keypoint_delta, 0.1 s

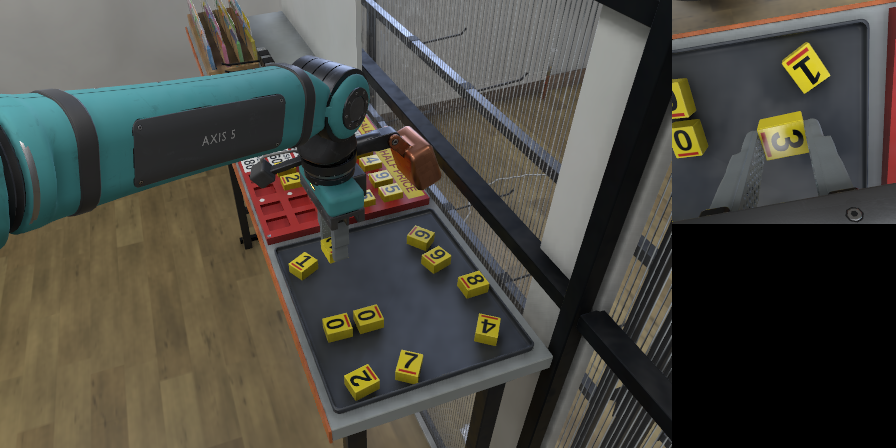R -27 538 588, 0 100 0, -39 0 92, 33. Camera 606, -3 65 76, 100 4 0

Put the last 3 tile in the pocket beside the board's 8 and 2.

R488500536481500529520500472
